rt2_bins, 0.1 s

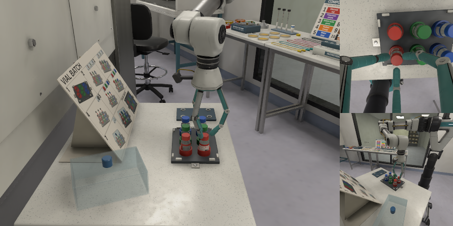R 378 -314 84, 0 0 -100, -79 -61 0, 29, tips 0 -21 199, 18 10 200, -17 11 199. Base. Camera 709 395 536, -27 -85 -45, -95 31 -1

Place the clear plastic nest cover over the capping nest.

0 147 132 134 128 128 128 206 128 127 129 128 128 128 128 128 128 128 128 128
